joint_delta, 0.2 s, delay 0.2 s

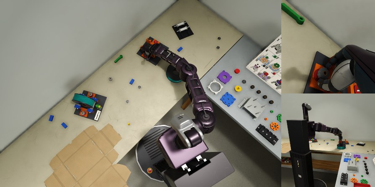R joints 70 26 -83 44 71 -39 12, 687 -189 39, 0 0 -100, 98 18 0, 17, tips 13 19 104, 12 61 105, 6 37 61, -9 34 55, -18 33 48. Torso joints 691. Base. Camera 93 168 1305, 26 -13 -96, -48 -87 -1

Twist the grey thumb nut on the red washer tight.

R523541467611399502535501t499499500i500501500m499500501r500500500l500500502 B500500500
